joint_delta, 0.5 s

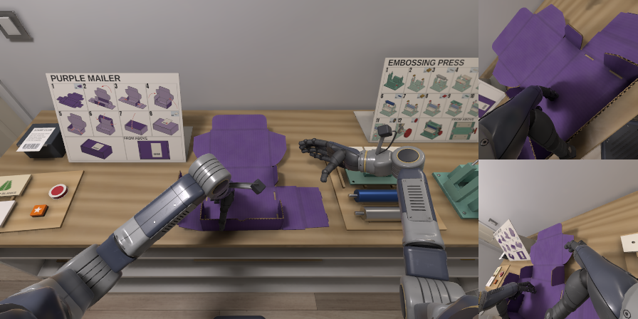R joints 50 36 -40 66 88 -80 10, 537 -196 136, -20 93 -31, 96 13 -24, 96, tips 15 -36 107, 21 130 107, 4 131 108, -12 131 105, -30 124 84. L joints 22 35 -68 94 20 -92 42, 434 39 36, -31 4 -95, -94 13 32, 96, tips 15 12 122, 23 -105 124, 6 -107 125, -10 -40 66, -21 -39 60. Torso joints 601. Base. Head 0 50. Camera 107 -1 658, 64 0 -77, 0 -100 0

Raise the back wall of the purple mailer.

R426573467380483496933500t500500500i500500500m500500500r500500500l500501499 L496500501484504503500492t500496501i500500500m499501501r500500499l500500499 T499 B500500500
